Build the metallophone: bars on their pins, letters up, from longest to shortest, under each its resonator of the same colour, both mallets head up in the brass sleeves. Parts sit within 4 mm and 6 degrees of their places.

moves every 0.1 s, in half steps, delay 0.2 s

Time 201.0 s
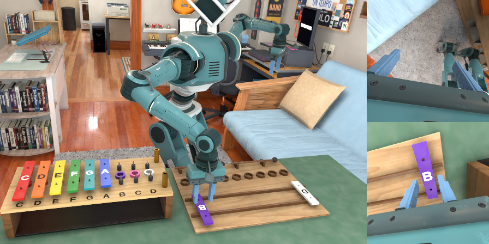C524 R524664455500600501403500474040e465582493 L627608666499600500449499414110e585553729

R501528502
R500530500
R500526500
R500520500
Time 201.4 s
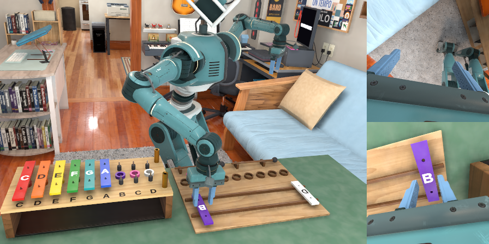C524 R524669456499600501403499474040e467583492 L627608666499600500449499414110e585553729

hold
hold
R500500500500500500481
hold
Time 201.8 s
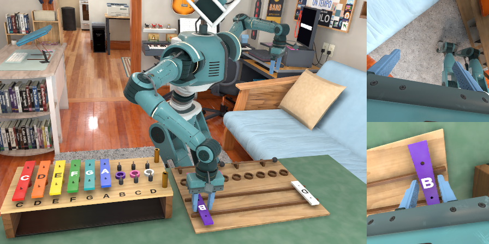C524 R524672456499600501403499474040e468584492 L627608666499600500449499414110e585553729

hold
hold
hold
hold
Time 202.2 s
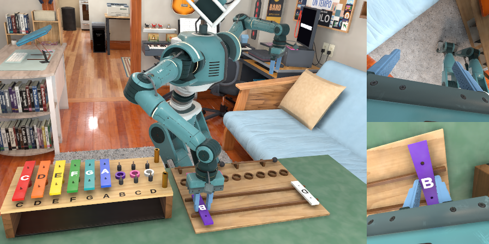C524 R524672456499600501403499474029e468584492 L627608666499600500449499414110e585553729

R500478500498504501500
R498458501498510501500
R496456502500520500500
R494460501500530500500
R490464502500536500500
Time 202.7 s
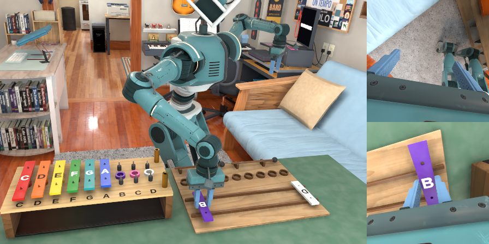C524 R524667456499600500402499480029e465583493 L627608666499600500449499414110e585553729

R486464502500536500500
R486464502500536500500
R486466502500536500500
R484466504500536500500
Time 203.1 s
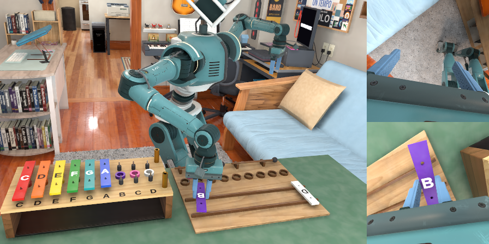C524 R522658456499600500400499507029e460581495 L627608666499600500449499414110e585553729

R484466503500536500500e479504513
R486466502500534500500e483508511 Le501506502
R486464502500534500500
R486464502500536500500
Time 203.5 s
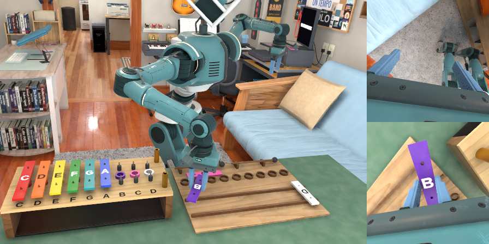C524 R518651457499600500406499534029e456582498 L627608666499600500449499414110e585554729

R484468503500536500500
R486466502500536500500
R484466503500536500500
R484466503500536500500
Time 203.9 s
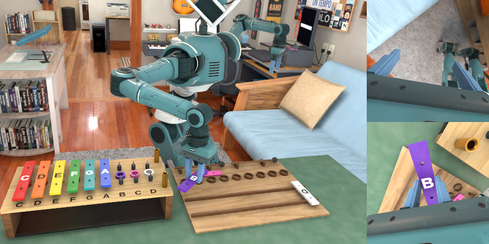C524 R515643457499600500419499559029e453582500 L627608666499600500449499414110e585554729

R482468503500536500500
R479472502500534500500
R476476504500534500500
R469486504500536500500
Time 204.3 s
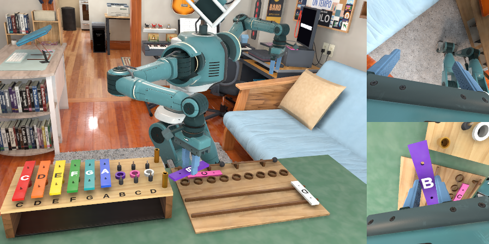C524 R511636458499600500439500579029e450582503 L627608666499600500449499414110e585554729

R465494504500536500500e480508519
R463498505501536502500e480514519
R463500505500536500500e480508519
R464500507500536500500e477502523
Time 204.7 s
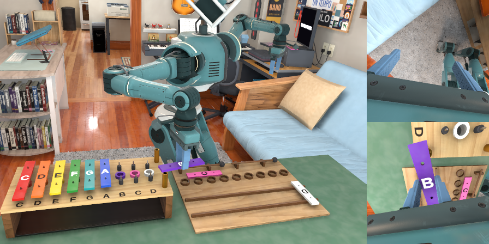C524 R504633458499600500463500593029e445584507 L627608666499600500449499414110e585554729

R464500507500534500500e479502522
R463500505500534500500e478504525
R463500505500536500500e480506524
R463500505499536503500
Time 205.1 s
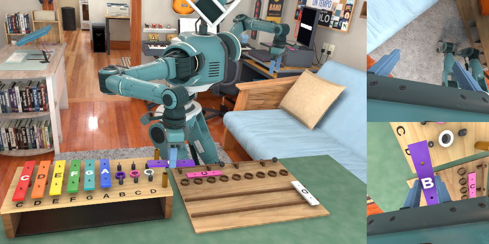C524 R496633460499600500489500599029e440584512 L627608666499600500449499414110e585554729

R463500505499536503500
R463498505500536500500
R463498505500536500500
R461500506500536500500e485508521
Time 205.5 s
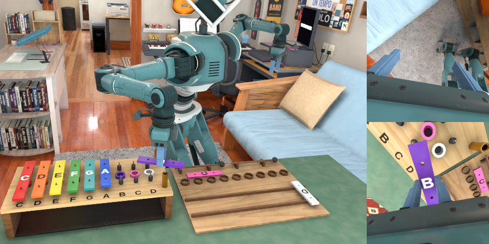C524 R487633461499600500518501598029e436585517 L627608666499600500449499414110e585554729

R461500506500536500500
R463500505500534500500
R463500505500534500500
R463500505498536501500
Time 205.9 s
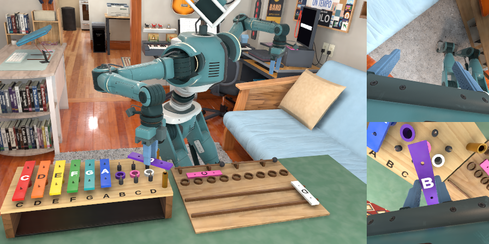C524 R479633462499600500544501590029e433586522 L627608666499600500449499414110e585554729

R463500505498536501500e487508525
R464502507500536500500e491510519
R466506506500536500500e491506519
R463508505500536500500
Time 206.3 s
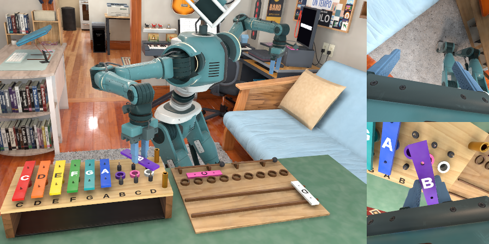C524 R470633463499600499567501574029e430587527 L627608666499600500449499414110e585553729

R463508505500536500500
R465512504500536500500
R467514505500534500500
R471516504500532500500e494508516
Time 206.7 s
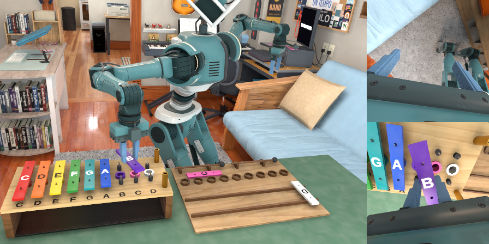C524 R462635464499600500585501552029e428587531 L627608666499600500449499414110e585554729

R477516503500530500500e497514512
R487516501500522500500
R494514501499516503500
R498508501
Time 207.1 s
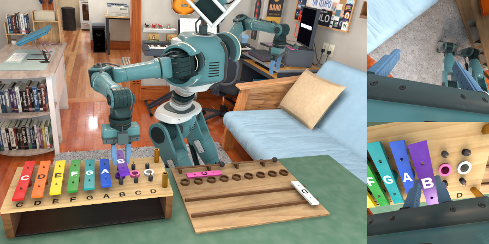C524 R456638465499600500595501531029e427589534 L627608666499600500449499414110e585553729

R501502502500502500500
hold
hold
R502504499
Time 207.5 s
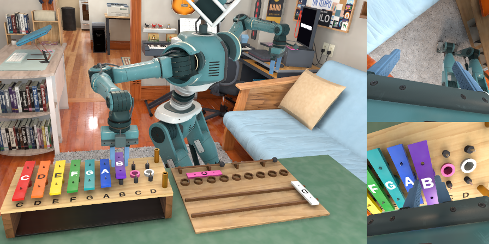C524 R456640465498600500597502525029e427589534 L627608666499600500449499414110e585553729

R502510499497500499500
R502516499
R500518500
R500520500
R500520500
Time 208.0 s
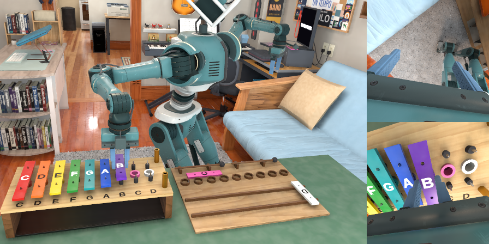C524 R456643465498600499597502525029e427590535 L627608666499600500449499414110e585553729

hold
R500502500
R500500500
hold
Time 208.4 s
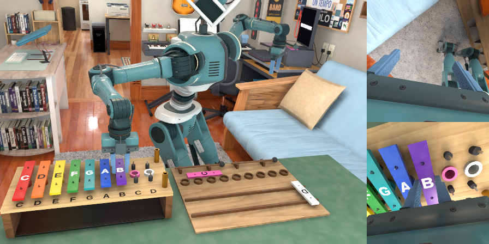C524 R456646465498600498597502525029e427590535 L627608666499600500449499414110e585553729

R500500500500500500510
R500500500500500500507
hold
hold
hold
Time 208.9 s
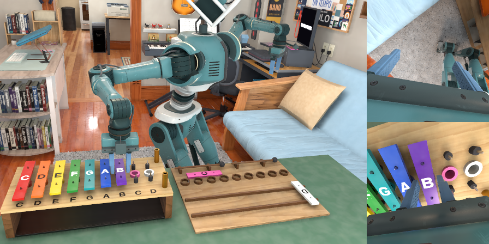C524 R456646465498600499597502525036e427590535 L627608666499600500449499414110e585553729

hold
R500474500500498500500
R503450503500494500500e499492498
R524452516500482500500e500498500
R547466530502470499500
R559478538502464499500
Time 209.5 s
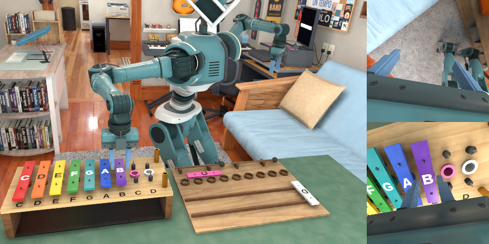C524 R457639465498600498596502529036e426589535 L627608666499600500449499414110e585554729

R563484541500464500500
R566486542500466500500e502502495
R566490542502466499500e504504490
R566494542502464499500e508502483
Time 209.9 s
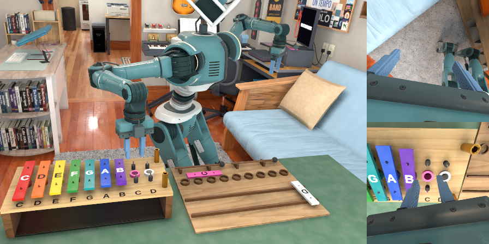C524 R470635474499600498584502554036e426588535 L627608666499600500449499414110e585554729

R566498542502464499500e507498482
R567500541502464499500e510498476
R566502542502466499500e512498473
R563510541500466500500e515494470
